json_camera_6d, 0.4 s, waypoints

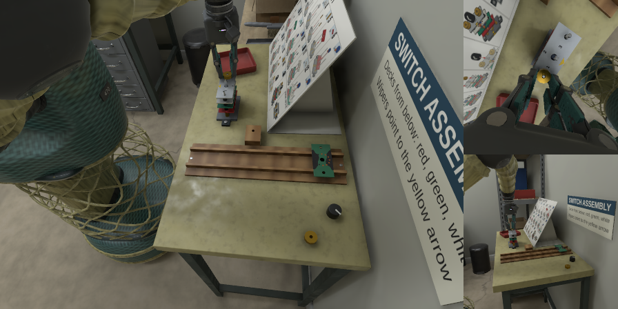R -15 -242 702, 8 60 80, -99 15 -1, 24. Camera 521, -8 -60 -80
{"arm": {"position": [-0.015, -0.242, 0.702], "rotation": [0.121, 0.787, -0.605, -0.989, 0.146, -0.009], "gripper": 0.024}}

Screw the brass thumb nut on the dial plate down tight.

{"arm": {"position": [-0.013, -0.242, 0.701], "rotation": [-0.017, 0.800, -0.600, -0.997, 0.034, 0.074], "gripper": 0.014}}
